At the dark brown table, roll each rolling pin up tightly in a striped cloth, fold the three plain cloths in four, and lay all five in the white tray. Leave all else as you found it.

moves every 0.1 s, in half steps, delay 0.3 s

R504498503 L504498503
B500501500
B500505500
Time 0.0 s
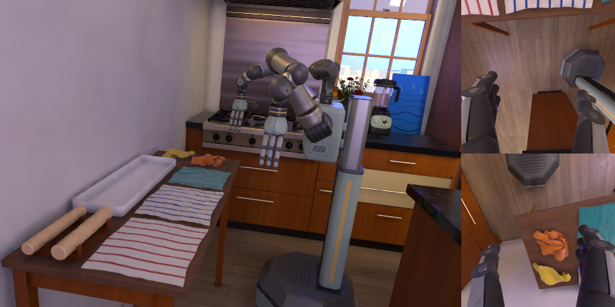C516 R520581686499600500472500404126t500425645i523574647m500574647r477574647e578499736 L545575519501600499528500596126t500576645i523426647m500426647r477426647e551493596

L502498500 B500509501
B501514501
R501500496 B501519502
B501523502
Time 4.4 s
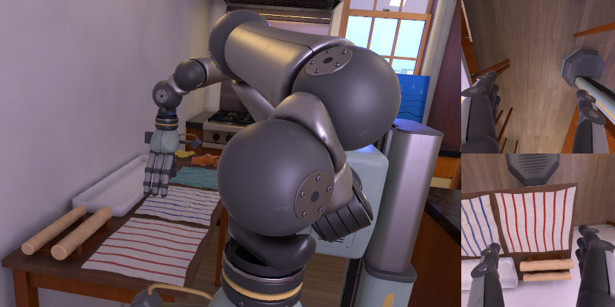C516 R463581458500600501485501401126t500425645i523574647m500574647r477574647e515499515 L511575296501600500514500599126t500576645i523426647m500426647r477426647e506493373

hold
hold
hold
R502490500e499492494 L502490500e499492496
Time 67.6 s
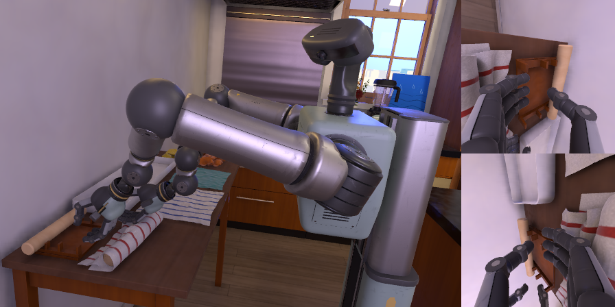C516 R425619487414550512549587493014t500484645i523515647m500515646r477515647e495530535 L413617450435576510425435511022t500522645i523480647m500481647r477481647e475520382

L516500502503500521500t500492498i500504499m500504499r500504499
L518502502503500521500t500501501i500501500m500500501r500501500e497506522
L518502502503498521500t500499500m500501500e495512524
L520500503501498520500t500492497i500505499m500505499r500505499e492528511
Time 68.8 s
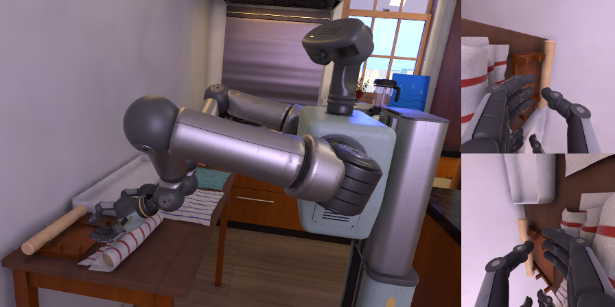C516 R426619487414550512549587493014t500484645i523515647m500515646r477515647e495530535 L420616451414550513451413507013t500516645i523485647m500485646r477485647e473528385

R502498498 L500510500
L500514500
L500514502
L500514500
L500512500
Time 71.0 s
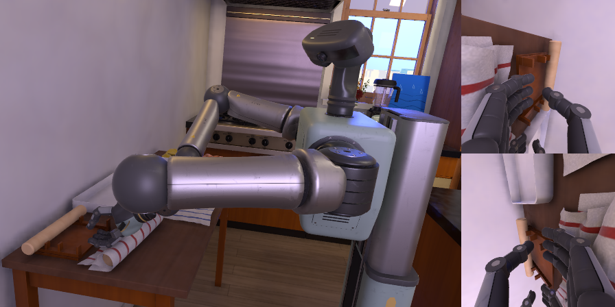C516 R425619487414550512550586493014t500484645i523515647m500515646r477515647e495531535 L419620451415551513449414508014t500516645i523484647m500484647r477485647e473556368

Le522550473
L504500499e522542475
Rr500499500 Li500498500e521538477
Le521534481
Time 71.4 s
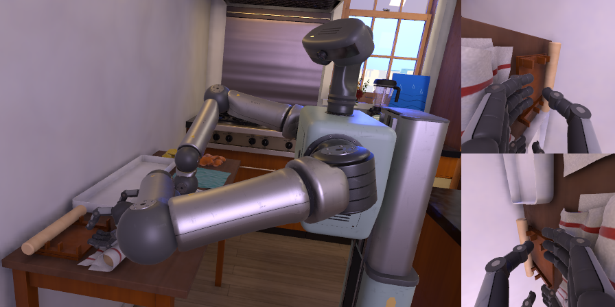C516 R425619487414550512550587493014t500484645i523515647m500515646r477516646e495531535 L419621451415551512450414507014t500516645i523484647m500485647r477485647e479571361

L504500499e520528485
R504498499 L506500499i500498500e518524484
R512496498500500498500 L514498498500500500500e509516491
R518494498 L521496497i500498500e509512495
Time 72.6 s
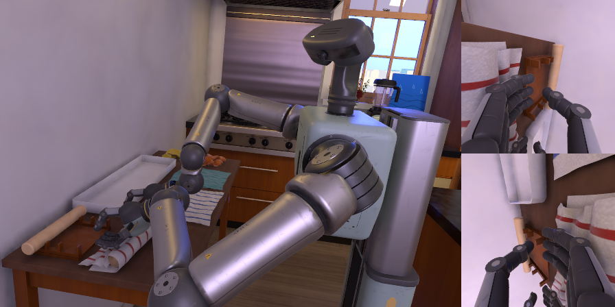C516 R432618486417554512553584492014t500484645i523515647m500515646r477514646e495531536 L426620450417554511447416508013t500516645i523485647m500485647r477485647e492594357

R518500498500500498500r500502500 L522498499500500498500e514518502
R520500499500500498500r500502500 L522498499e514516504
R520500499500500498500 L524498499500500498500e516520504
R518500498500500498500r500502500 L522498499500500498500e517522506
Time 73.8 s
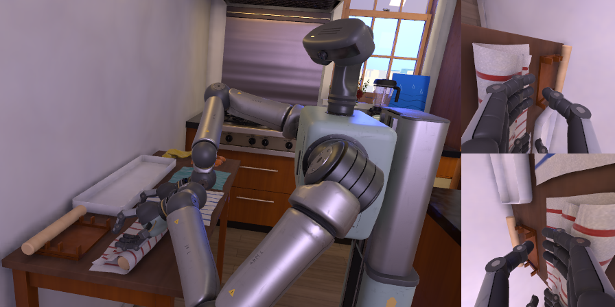C516 R443618484421560511560580492014t500484645i523515647m500515646r477515646e495529534 L439619448421560512441420509013t500516645i523486646m500486647r477485647e507612361

R518498498501500496500e500480484 L523502497i500495501
R518498498e500480484 L522502499500500498500i500495502
R518500498498502498500e500480484 L523504497500500498500m500497501
R520500499499502496500e500482482 L520504499501500496500i500495502r500498500
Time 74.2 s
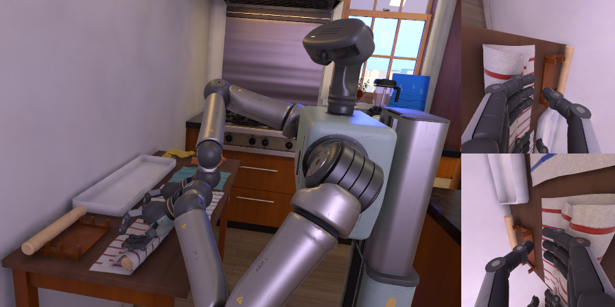C516 R447618483422562511561578491014t500484645i523515647m500515646r477515647e495524530 L444619447423562511438422509012t500516645i523486646m500486646r477486646e512616363

R518500498501500496500e501484480 L520504499
R516500498e500486484 L520502499498500498500i500495501m500496501
Re501492492 Lr500497501
Lr500497501
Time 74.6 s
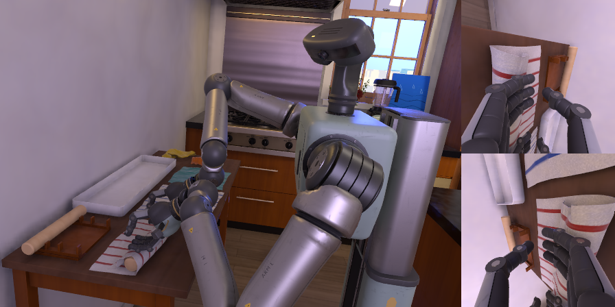C516 R451618483424564511564577490014t500484645i523515647m500515646r477515647e495520526 L448619446424564511436423509012t500516645i523485647m500486646r477487646e516620365

Li500497501m500497501r500497501
R502500500 Li500498501r500497501
hold
Lm500497501r500496501
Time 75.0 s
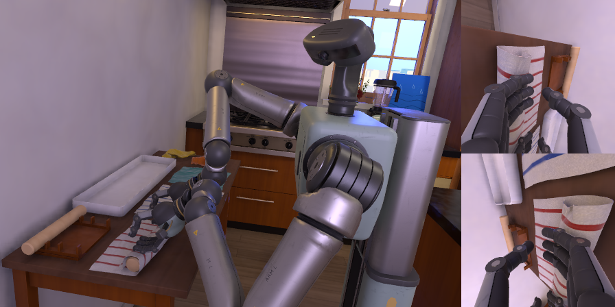C516 R453618483425565511564576491014t500484645i523515647m500515646r477514647e495518525 L450619446425565511436424510013t500516645i523483647m500485646r477486646e518621366

R504502501r500504501 L504502501
R510502499500500498500 L508502499500500500500i500499500
R514502498 L514502500500500498500
R518502498500500498500e499492490 L518502500i500499500r500497501
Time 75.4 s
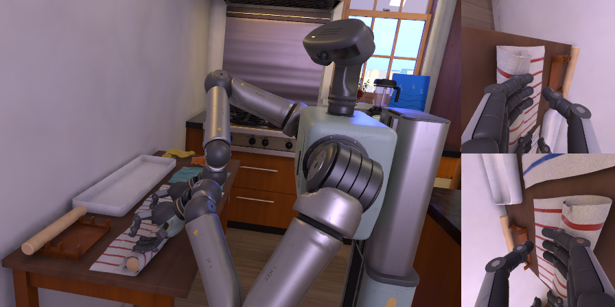C516 R453618483425565511564576491014t500484645i523515647m500515646r477514647e495518525 L450619446425565511436424510014t500516645i523483647m500485647r477485646e518621366

R518502498501500496500r500505501e500486482 L516502498500500498500i500499501m500498501
R516502498m500502501e501482480 L516502498i500500501
R516502498500500498500r500506501e500488482 L516502498498500498500r500498501
R518502500500500498500e502492488 L516500498498500498500
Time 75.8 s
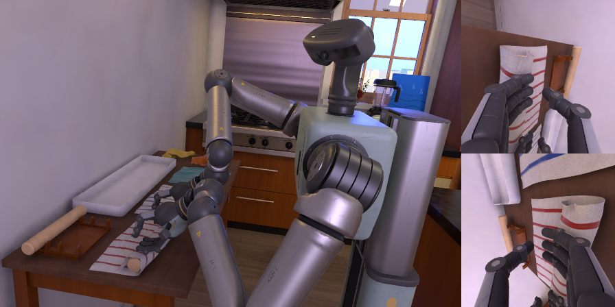C516 R456618482426566510566575490012t500484645i523515647m500514646r477513646e495516522 L453619446426566511435425510014t500516645i523484647m500484647r477484647e521622366

R518504500500500498500i500501500r500506501 L516500500i500499500
R518504500500500498500r500506501 L516502500500500498500m500499500
R516502500500500498500m500502501 L516502498499500496500i500500499
R518502498500500498500e500492488 L516502498r500498501
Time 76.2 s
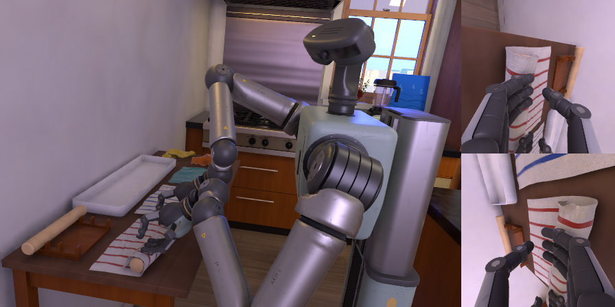C516 R459618482427568510567573490013t500484645i523514647m500514647r477514646e496514519 L456619445427568511433426510014t500516645i523484647m500484647r477484647e523624367

R516502500500500498500r500505502e502486482 L514502500
Ri500502500m500502500 L508500499i500501500
L504500501
Ri500501500r500503501 Lm500500499
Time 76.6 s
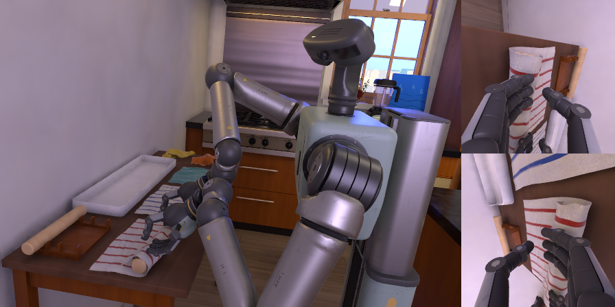C516 R463618481429569510569572490014t500484645i523514646m500515647r477516646e496512517 L460620445428569511432428510014t500516645i523484647m500484647r477485647e526625368

Rm500501500 Lm500501500
R502502500 Lm500501500
Rr500502501
Ri500500501
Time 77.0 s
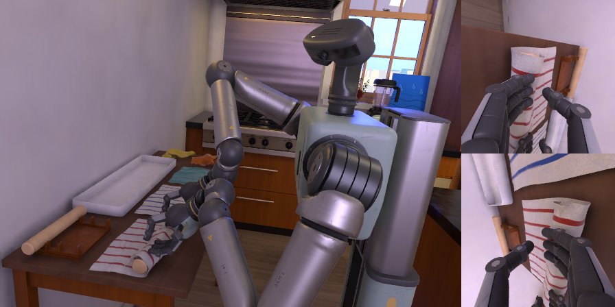C516 R463618481429570510569572490014t500484645i523515646m500516647r477516647e496511516 L460620445428569511432428510014t500516645i523485647m500484647r477485647e526625368

hold
hold
Rm500501500r500502500
Ri500501500 Lr500497500
L500492500t500504500i500497500m500497500r500494500
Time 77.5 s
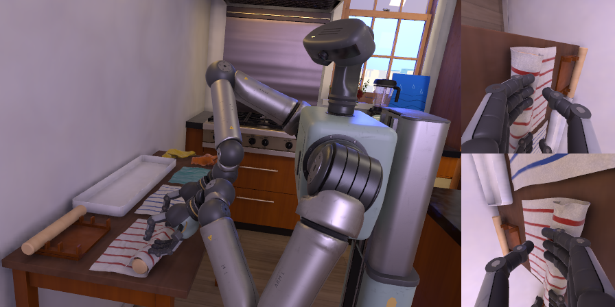C516 R463618481429570510569572490014t500484645i523515647m500515647r477516647e496511516 L460620445428569511432428510013t500516645i523485647m500485647r477485647e526625368

L500478498t500507500i500493500m500494500r500489500
Rr500502501 L501466496t500510500i500490500m500490500r500490500
L499464494502498502500t500511500i500489500m500489500r500491500
Ri500502501m500501501 L495468491501498504500t500512500i500488500m500488500r500491500
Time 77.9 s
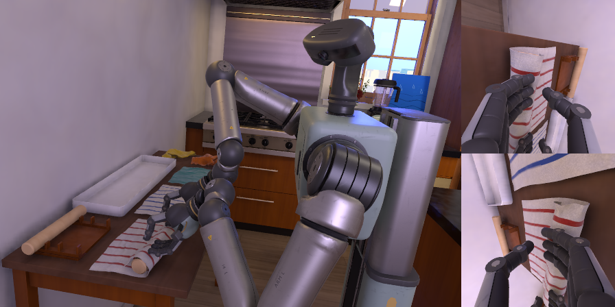C516 R463618481429570510569572490014t500484645i523514647m500515646r477515647e496511516 L460619445428569511432428510016t500517645i523484647m500484647r477482647e526626369

L491470491499500506500t500513500i500488500m500488500r500490500
L487470488t500513500i500488500m500488500r500489500
Ri500502500r500501500 L484472484501500504500t500513500i500488500m500488500r500489500
L480476481501500504500t500513500i500488500m500488500r500488500
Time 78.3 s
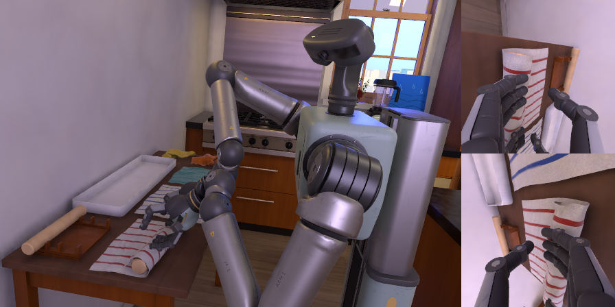C516 R463618481429570510569572490014t500484645i523515647m500515647r477516647e496511516 L459612443427568511433426510040t500529645i523471647m500471647r477471647e527627373

L476478481499500506500t500513500i500488500m500488500r500488500
L480482483t500510500i500491500m500491500r500491500
L489490490
Rm500501500
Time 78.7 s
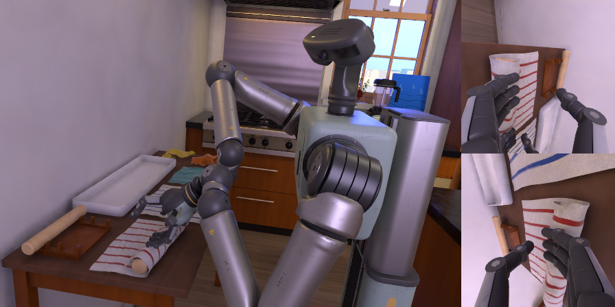C516 R463618481429570510569572490014t500484645i523515647m500515647r477515647e496511516 L455606440425565511435424509068t500543645i523457647m500457647r477457647e527627374

hold
hold
Rm500501500 L502498502
Ri500503501 L499492504499502504500
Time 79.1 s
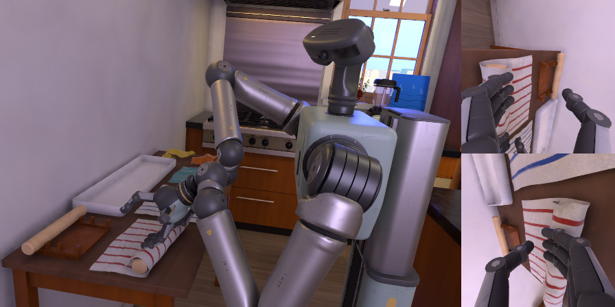C516 R463618481429570510569572490014t500484645i523515646m500515647r477515647e496511516 L452604438424564511436424509082t500551645i523451647m500451647r477451647e527627374

L497484510499504508500
L491476519498508514500
L488468527498512518500
L486460530495516522500
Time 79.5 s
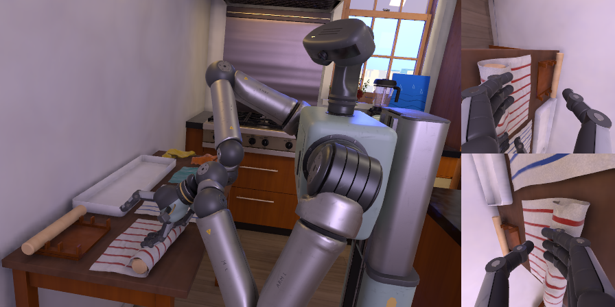C516 R463618481429570510569572490014t500484645i523515647m500515647r477515647e496511516 L452603439423562512439422511083t500551645i523451647m500451647r477451647e525626373

L485458534493520525500
Ri500503500r500501500 L487458535490522527500
L490462533489524525500
L492468531487524524500
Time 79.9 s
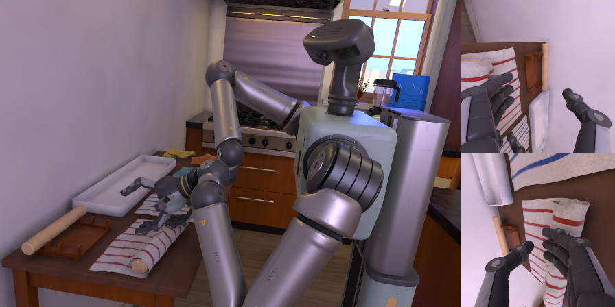C516 R463618481429570510569572490014t500484645i523515647m500515647r477515647e496511516 L448595445415550519454414520083t500551645i523451647m500451647r477451647e514620368

L491478521485524522500
Rr500500501 L489488509482524516500
L487496494480522511500
Ri500503501 L485504480479516509500e459404444
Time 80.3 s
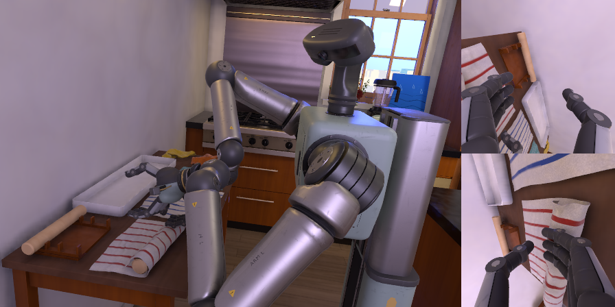C516 R463618481429570510569572490014t500484645i523515646m500515647r477515646e496511516 L445588452411536530475410535083t500551645i523451647m500451647r477451647e500604358

L479510463477510505500e468406449
L476514450478506499500e482416451
Rr500501500 L476514438478502495500e492418453
Ri500502502 L475512430478498495500e500424458
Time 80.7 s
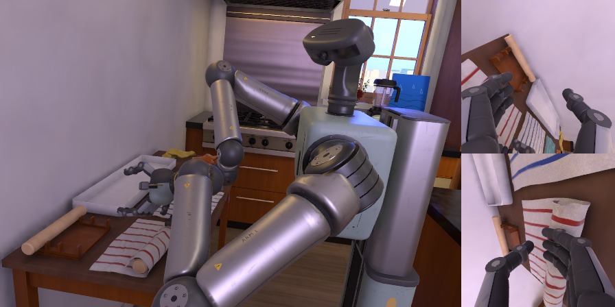C516 R463618481429570511569572490014t500484645i523515646m500515647r477515647e496511516 L442589447413535535487415551083t500551645i523451647m500451647r477451647e492585346

L477508430483494494500e503434462
L481506433487492494500e508446467
Rr500501500 L486504440489490494500e505456476
Ri500502500 L489502448491492495500e509466481
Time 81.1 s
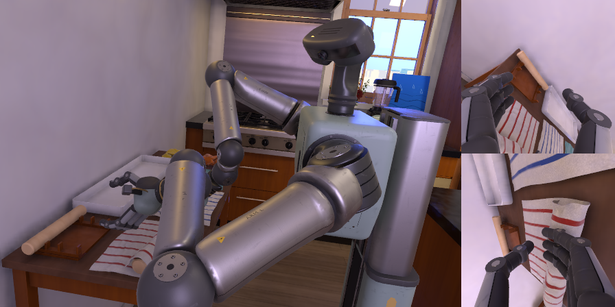C516 R463618481429570511569572490014t500484645i523515647m500515647r477515647e496511516 L436592432414542528483424563083t500551645i523451647m500451647r477451647e491569336

L493498463493494495500e506474487
L499500480e503486492
L501498494498498500500e500494500
hold
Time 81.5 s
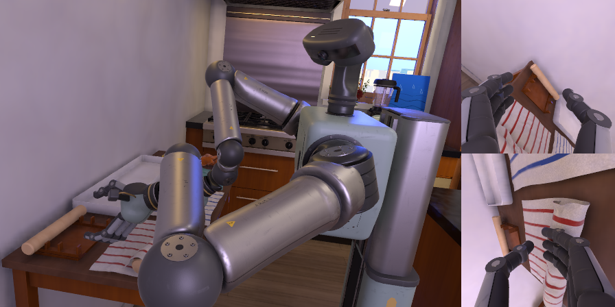C516 R463618481429570511569572490014t500484645i523515647m500515646r477515647e496511516 L433593420414547520477430567083t500551645i523451647m500451647r477451647e493561331

hold
hold
hold
hold
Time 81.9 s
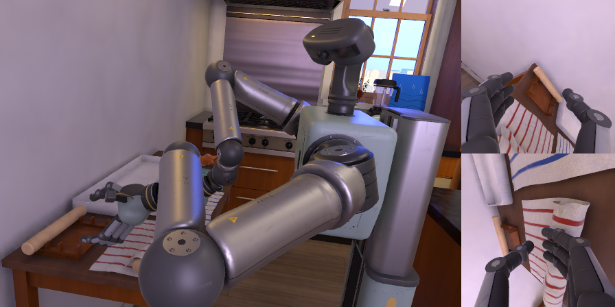C516 R463618481429570511569572490014t500484645i523515647m500515646r477515647e496511516 L432593419414548519476430567083t500551645i523451647m500451647r477451647e493560330

Ri500503500 L503496504
L505496507
hold
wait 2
Ri500503501
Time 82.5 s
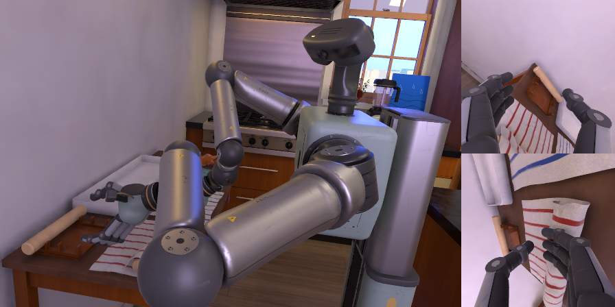C516 R463618481429570511569572490014t500484645i523515646m500515647r477515647e496511516 L433593419414548519476430567083t500551645i523451647m500451647r477451647e493560331

L503502510503500496500
L507510525506502489500e486494512
L511518542511504481500e480484517
L515524554513506476500e476476525
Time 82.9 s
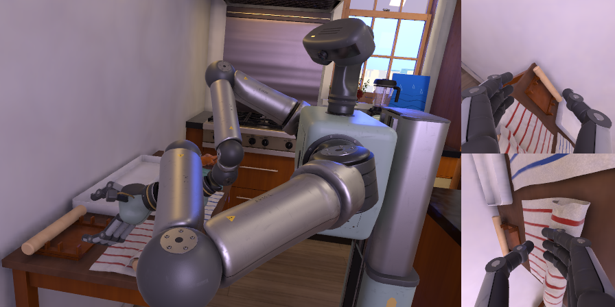C516 R463618481429570510569572490014t500484645i523515646m500515647r477515647e496511516 L433593419414548519476430567083t500551645i523451647m500451647r477451647e492560332

Rr500501500 L522530563514506468500e471468534
L529532568514504459500e464458544
L537534570512500455500e461446553
Ri500502501 L542532562508496453500e464438558
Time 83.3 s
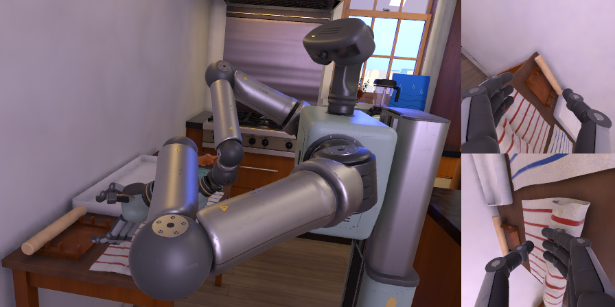C516 R463618481429570511569572490014t500484645i523515646m500515647r477515647e496511516 L435598429423559526467429562083t500551645i523451647m500451647r477451647e487555338

L543528552505492450500e472432557
L543522538501488450500e478424558
L543516524494482453500e484418560
Ri500503501 L539506509490478456500e492416561
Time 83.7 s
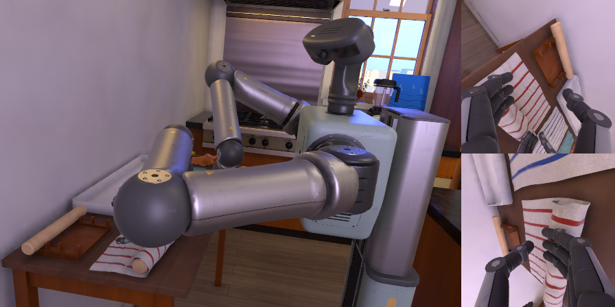C516 R463618481429570511569572490014t500484645i523515647m500515647r477515646e496511516 L444606443447579530443440556083t500551645i523451647m500451647r477451647e479541350

Rm500501501 L533498498487474460500e499422556
L525492491486472468500e505428553
L520488487485472474500e509432550
L514484486487474478500e511442542
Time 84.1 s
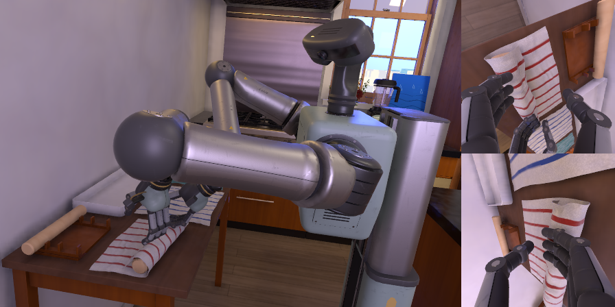C516 R463618481429570510569572490013t500484645i523515647m500515646r477515646e496511516 L452609446473594520419466547083t500551645i523451647m500451647r477451647e478524362

L510482487488476484500e511452536
Rm500501500 L506486489491482489500e509468525
L505490493495490493500e506484515
hold
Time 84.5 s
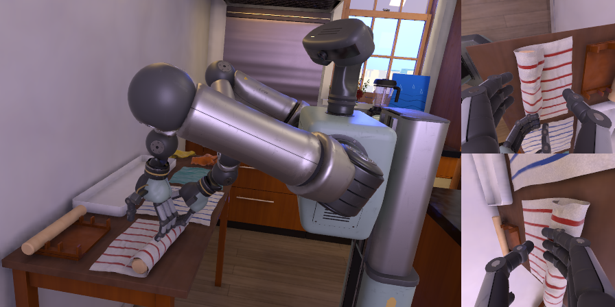C516 R463618481429570510569572490014t500484645i523515647m500515647r477515646e496511516 L456607443488599506406487531083t500551645i523451647m500451647r477451647e480510371

Rm500501500
Rr500501501
hold
hold
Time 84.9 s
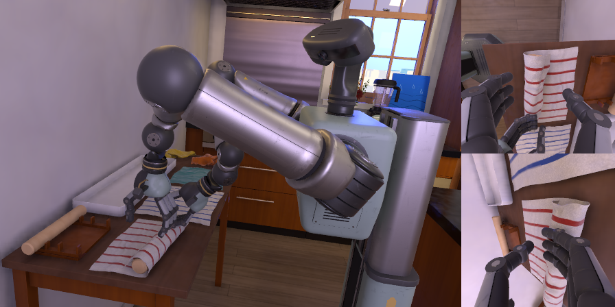C516 R463618481429570510569572490013t500484645i523515647m500515647r477515646e496511516 L457605441492600502403491525083t500551645i523451647m500451647r477451647e481508373

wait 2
L502500498
hold
Rr500501500
hold
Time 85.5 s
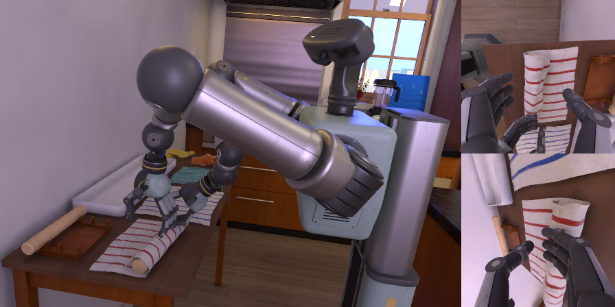C516 R463618481429570510569572490013t500484645i523515647m500515647r477515647e496511516 L457605441492600502403491525083t500551645i523451647m500451647r477451647e481508373

Rm500502500
R502496500498500498500t500497500i500505500m500504500r500504500 L500502500t500498500i500501500m500501500r500501500
R504484501497500490500t500494500i500509500m500508500r500508500 L500510500500498502500t500495500
R506474501496502483500t500491500i500513500m500510500r500510500 L500518502t500499500i500500499m500500499r500499500
R508472499494502483500t500489500m500510500r500510500 L499518504502500502500t500499500i500501500r500500499
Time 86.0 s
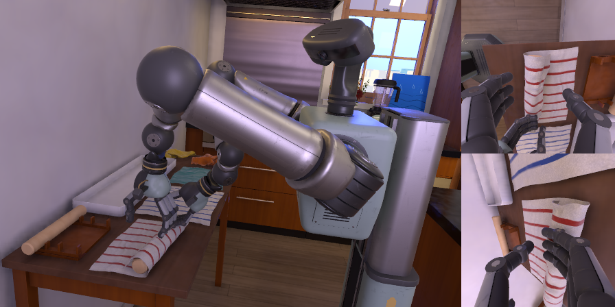C516 R463618481429570510569572490014t500484645i523515647m500515647r477515647e496511517 L457605441492600502404491525083t500551645i523451647m500451647r477451647e481508373

R508478499492502481500t500488500i500509500m500510500r500510500 L500516502t500495500i500503500m500502500r500502500
R506486499494504481500t500487500i500509500m500511500r500511500 L502512498t500489500i500506501m500505501r500506500
R506494499494504481500t500487500i500510500m500511500r500511500 L502510500t500501500i500501500m500501500r500501500
R506496499495504479500t500487500i500511500m500512500r500512500 L502510500i500499500
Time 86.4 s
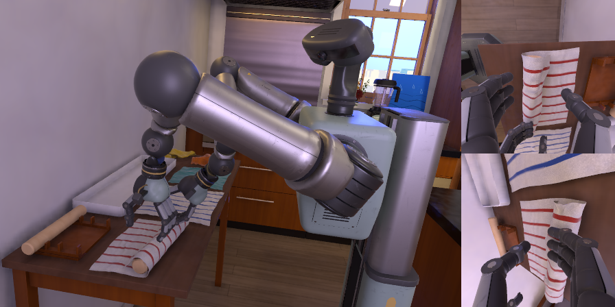C516 R464613481438578509577562487033t500475645i523527647m500526647r477525647e501506528 L456609441490600502403490524080t500549645i523451646m500451646r477451647e480511373

R506496499495504477500 L502508500
R506498501497504477500 L502506500i500498500
R506498501497504479500 L502504500t500502500
R506498499497504479500 L502504498
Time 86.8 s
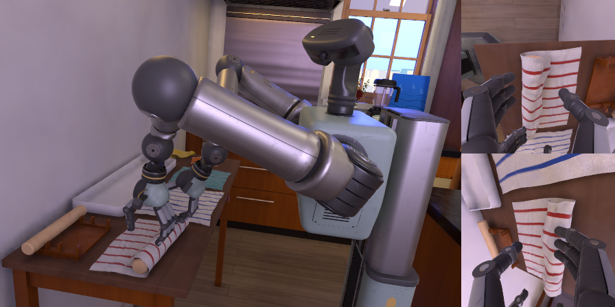C516 R466612481451587507585549482060t500461645i523538647m500538647r477538647e504506535 L456612441490600502403490524076t500547645i523454647m500453647r477453647e479512373

R504498501497504479500 L502506498
R504498501498504482500e500500502 L502508500
R504500501498502486500 L502510500
R502502498498502488500 L502512500
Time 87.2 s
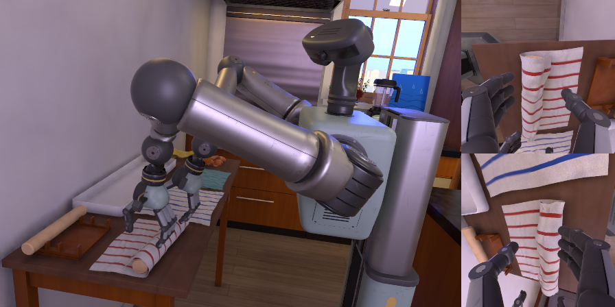C516 R467612481466594506591534478067t500457645i523541647m500542647r477542647e505507538 L456613441490599502403490524079t500549645i523452647m500452646r477453647e479513373

R502508500500502488500 L502516500
R500518500499500490500 L502520500
R500530500499500492500 L502526498
R502534500499500496500 L502528500
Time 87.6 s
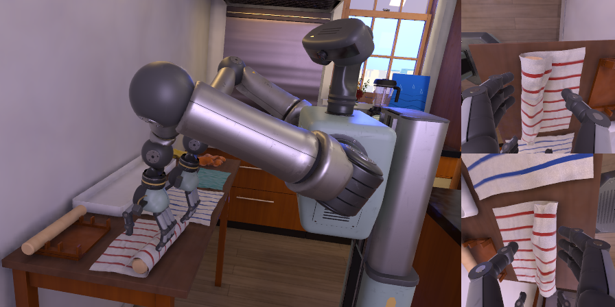C516 R467613481477597505594523476067t500457645i523541647m500542647r477542647e504507538 L456616441490599502403490524079t500549645i523452647m500452646r477453647e478515374

R502534500498500498500 L502528500
R502532500 L502526500
R502530500 L504526499
R502528500 L502526498
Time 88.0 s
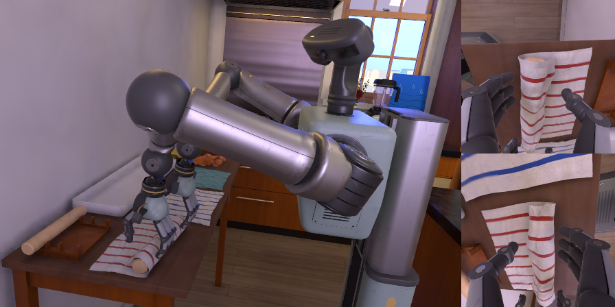C516 R467620481483598505595518476067t500457645i523541647m500542647r477542647e502513538 L456622441490600502403490524079t500549645i523452647m500452646r477453647e476518375

R502524500 L502522500e495510507
L502512500
hold
hold
